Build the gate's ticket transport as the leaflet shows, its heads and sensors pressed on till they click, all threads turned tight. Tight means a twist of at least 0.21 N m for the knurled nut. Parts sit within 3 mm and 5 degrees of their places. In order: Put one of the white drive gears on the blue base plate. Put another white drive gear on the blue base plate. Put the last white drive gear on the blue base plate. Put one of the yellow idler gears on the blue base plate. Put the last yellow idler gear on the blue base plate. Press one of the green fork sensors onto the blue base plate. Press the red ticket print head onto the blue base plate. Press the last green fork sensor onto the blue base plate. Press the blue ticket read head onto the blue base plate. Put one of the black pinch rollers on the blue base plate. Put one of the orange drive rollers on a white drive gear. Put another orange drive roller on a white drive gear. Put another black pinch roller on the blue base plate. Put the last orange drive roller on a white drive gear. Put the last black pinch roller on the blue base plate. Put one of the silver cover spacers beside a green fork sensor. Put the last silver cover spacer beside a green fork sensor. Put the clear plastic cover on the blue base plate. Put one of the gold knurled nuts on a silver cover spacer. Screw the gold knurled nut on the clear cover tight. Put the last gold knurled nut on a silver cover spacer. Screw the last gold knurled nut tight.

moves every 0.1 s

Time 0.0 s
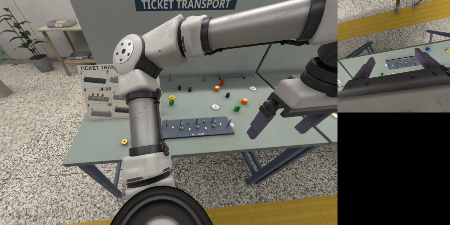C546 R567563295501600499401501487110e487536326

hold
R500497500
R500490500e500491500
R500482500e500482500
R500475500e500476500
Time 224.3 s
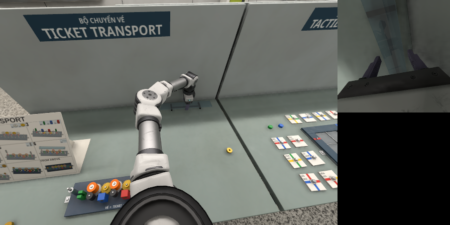C546 R535660420498599517491483598073e486580337

R500512502
R500506501
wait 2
R500499500500500500460
R500499500500500500460
R500500500500500500460
hold
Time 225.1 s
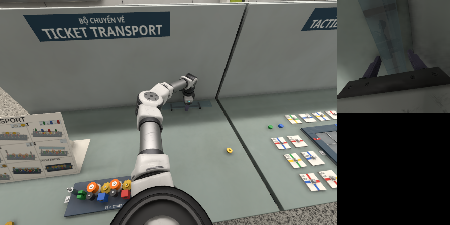C546 R535662421498599517491483598073e487582337

hold
R500500500500500500460
R500500500500500500490
R500500500500500500490
R500500500500500500490
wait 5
R500495500
R500489500
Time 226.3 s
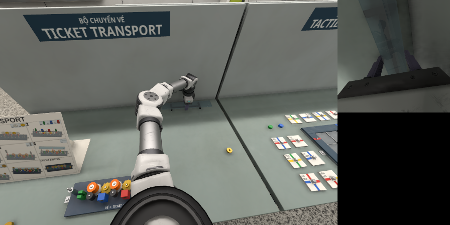C546 R535661421498599517491483598057e487582337

R500478500
R500470500
R500463500
R500462500
R499466500
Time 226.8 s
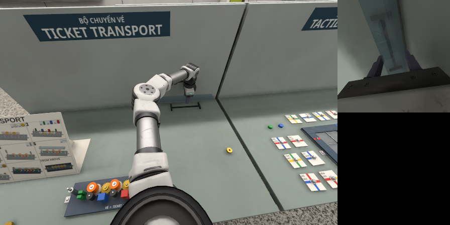C546 R535645421498598517491483598057e485574336

R500473499
R500481499
R501488500
hold
R500498500
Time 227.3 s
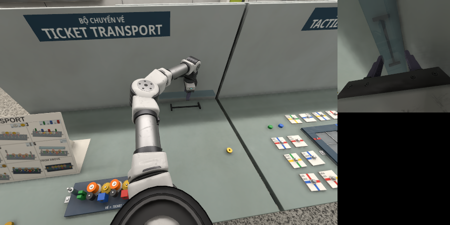C546 R535638421498599517491483598057e485569336

hold
hold
B497500500
B486500500
B471500500
B456500500
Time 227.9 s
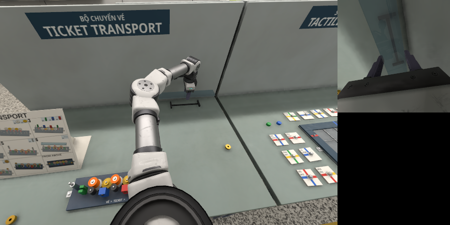C546 R535638420499599517491483598057e485569337

B446500501
B439500501
B436500501
B438500500
B445500500
